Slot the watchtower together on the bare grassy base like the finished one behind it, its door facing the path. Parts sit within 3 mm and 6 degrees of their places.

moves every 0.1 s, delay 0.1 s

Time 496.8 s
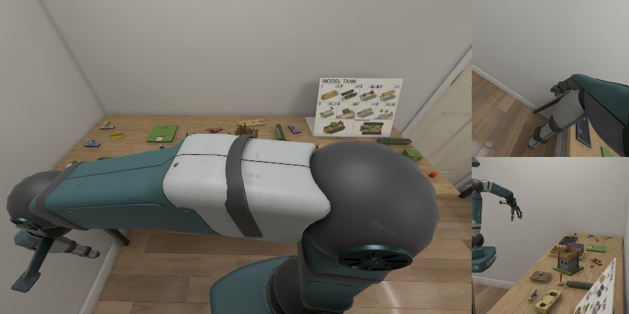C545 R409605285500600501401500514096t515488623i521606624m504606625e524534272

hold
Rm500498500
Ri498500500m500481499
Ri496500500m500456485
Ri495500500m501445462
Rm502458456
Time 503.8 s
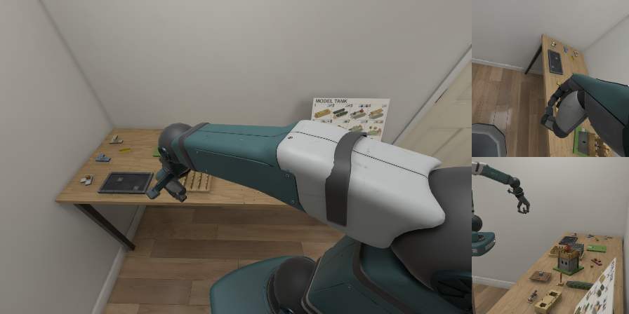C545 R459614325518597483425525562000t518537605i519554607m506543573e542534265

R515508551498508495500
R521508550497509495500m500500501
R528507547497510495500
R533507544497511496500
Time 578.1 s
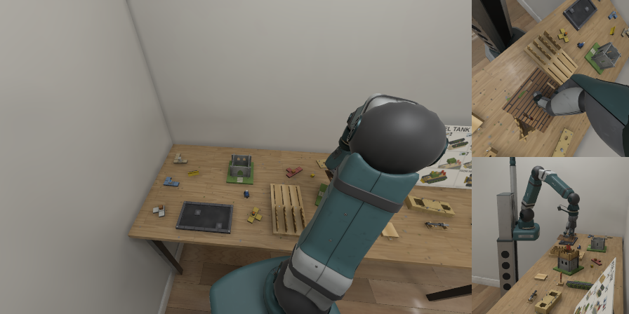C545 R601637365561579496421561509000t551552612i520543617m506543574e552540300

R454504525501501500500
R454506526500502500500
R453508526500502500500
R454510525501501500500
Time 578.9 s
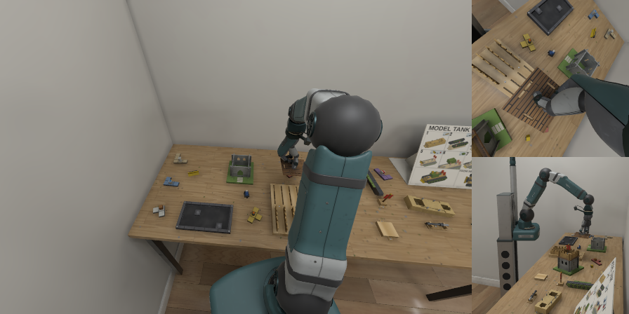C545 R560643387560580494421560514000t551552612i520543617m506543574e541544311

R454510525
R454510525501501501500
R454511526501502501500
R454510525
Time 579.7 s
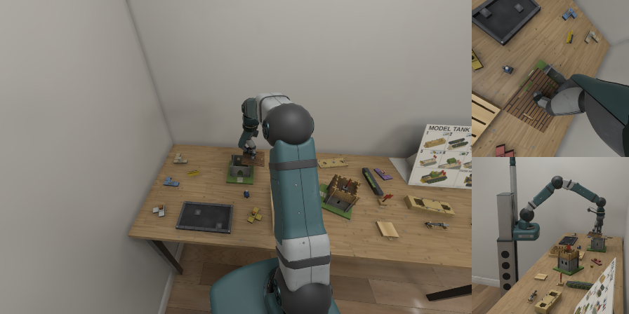C545 R520651409558581492421559519000t551552612i520543617m506543574e525558330

R477516513
R490515506
R497509502
hold
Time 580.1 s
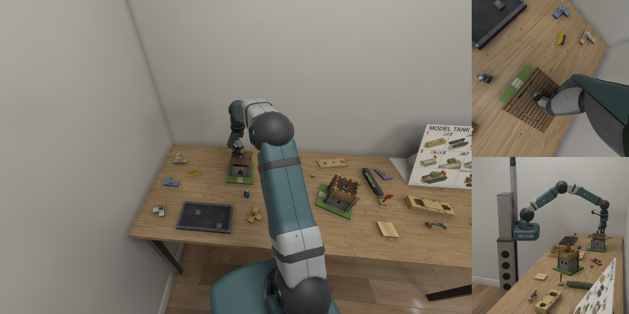C545 R509658414558581492421558520000t551552612i520543617m506543574e520566336

hold
hold
hold
R500500500500501500500
hold
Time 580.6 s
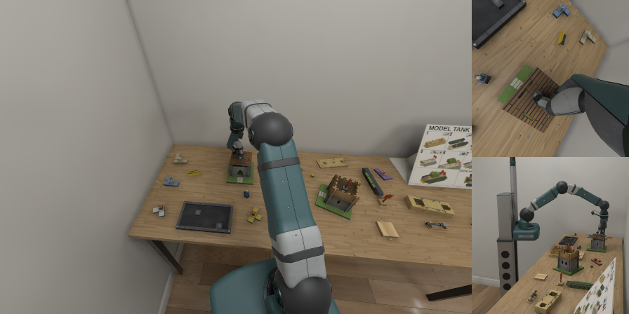C545 R508658415558581492421558520000t551552612i520543617m506543574e520566336

R500502500501499500500
R500504499502497500500
R499505499503497500500
R499504499503497500500
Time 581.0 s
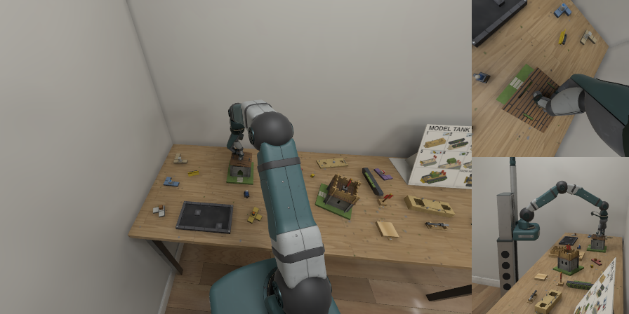C545 R508660415558581495421558519000t551552612i520543617m506543574e520566336

hold
R500500500
R500500500500500500500
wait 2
R500501500
R500504500
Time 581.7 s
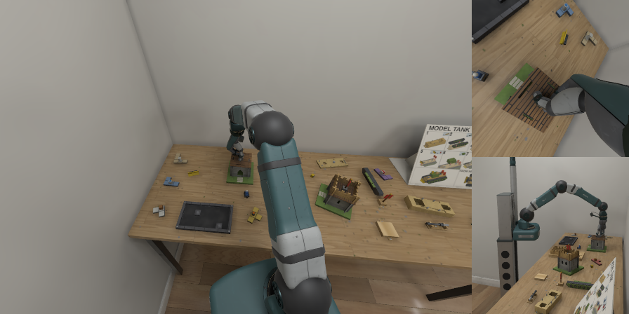C545 R508661415558582498420557519000t551552612i520543617m506543574e520565335

R500505500
R500504500500499500500
R500503500
R500503500
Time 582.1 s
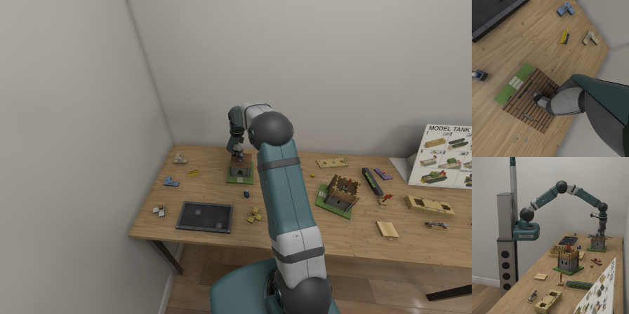C545 R508662415558582498420557519000t551552612i520543617m506543574e520565336

R500502500
R500500500
hold
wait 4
R501496500
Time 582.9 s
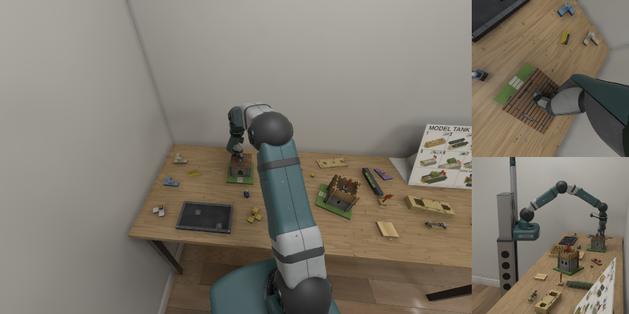C545 R508662415558582498420557518000t551551612i520542616m506543574e520565336

R501493500
R500494500
hold
hold
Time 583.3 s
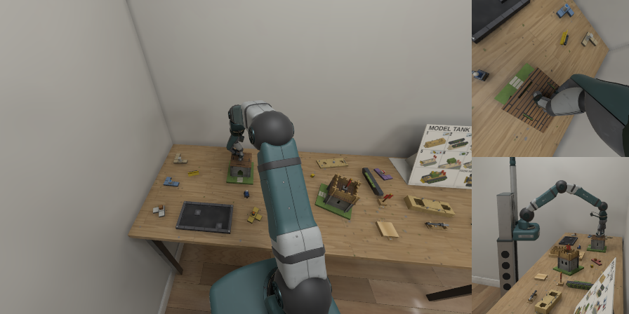C545 R508660415558582498420557518000t551552612i520543617m506543574e520565335

hold
hold
hold
R500501500
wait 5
R500501500
R500504499
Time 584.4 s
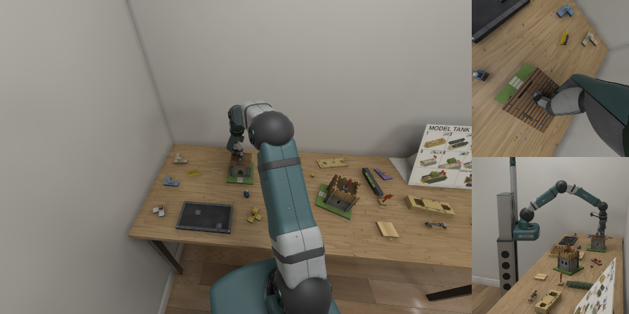C545 R508661415558582498420557518000t551552612i520543617m506543574e520565335

R500505499
R500504500
R500503500
hold
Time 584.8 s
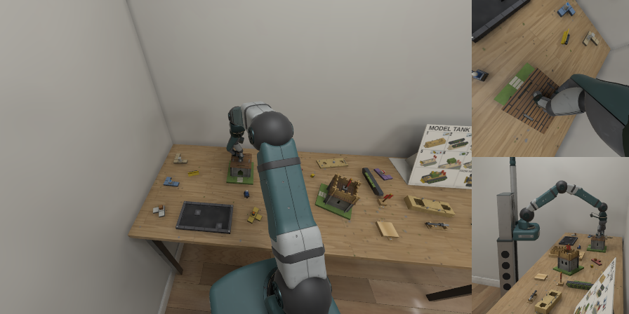C545 R508662414558582498420557518000t551552612i520543617m506543574e520565336

hold
Rt503493502
Rt504492502
hold
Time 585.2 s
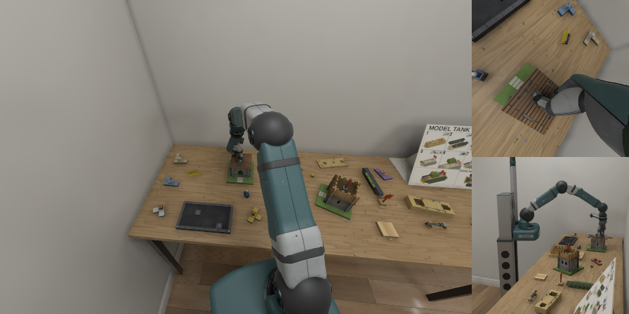C545 R508663414558582498420557518000t553549613i520542616m506543574e520565336

R500500500t502492503
Rt502496502
Rt503500500
R500500500t503502499
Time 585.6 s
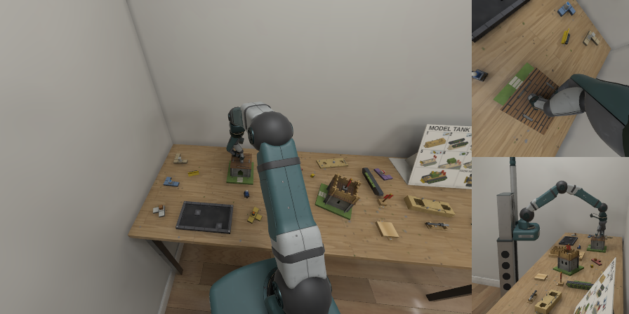C545 R508663414558582498420557518000t556541616i520542616m506543574e520565336

Rt503502498i500499499
Rt503501498
Rt503500499
Rt503500499
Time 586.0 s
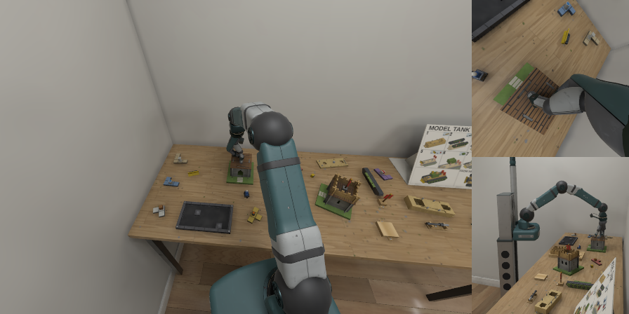C545 R508663414558582498420557518000t560544613i520541615m506543574e520565336

Rt503500499i500499500
R500499500t509502495
R500495501
R500491502t508502495i500499499
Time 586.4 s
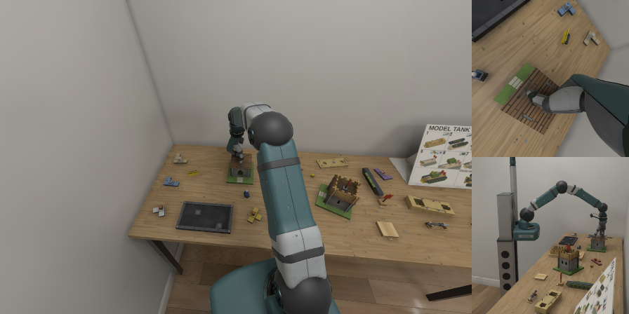C545 R508663414558582498420557518000t567544611i520541616m506543574e520565336

R501488501t507502495
R501488500t502500500
R500492500t498499503
Rt495499504
